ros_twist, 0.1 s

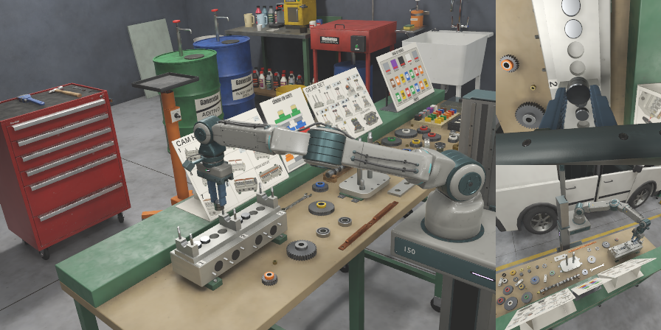R 426 -560 215, 0 1 -100, 0 -100 -1, 29. Base. Camera 1292 493 906, -63 -66 -40, -69 71 -9

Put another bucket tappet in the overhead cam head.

twist: {linear: {x: 0.007, y: -0.001, z: -0.208}, angular: {x: 0.00, y: 0.00, z: 0.00}}
gripper: {position: 0.000}
cmd_vel: {linear: {x: 0.000, y: 0.000}, angular: {z: 0.00}}
